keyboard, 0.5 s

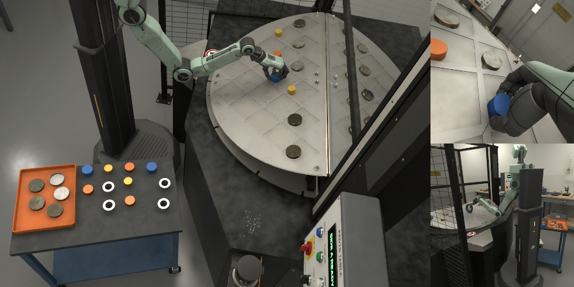R 438 1330 1398, 26 96 -4, 97 -26 1, 43, tips 19 25 148, 31 86 150, 8 87 150, -13 51 67. Base. Camera 2292, 8 81 58, 100 -9 0

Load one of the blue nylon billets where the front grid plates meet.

> a3 r11 w1 z9 thumb 0 -6 0 index 0 8 0 middle 0 8 0 ring 0 0 1
